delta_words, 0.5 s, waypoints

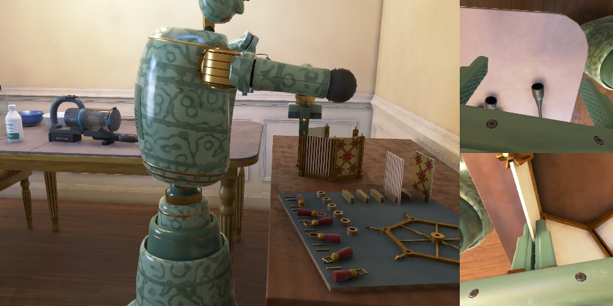R 256 311 1406, 0 100 0, 99 0 -11, 1. L 81 194 1824, 1 100 0, -28 0 -96, 110. Base. Camera 435, 0 25 97, 100 -1 0

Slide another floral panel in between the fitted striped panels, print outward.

R down 5 tipaway 0 close 1 L right 0 B500500500
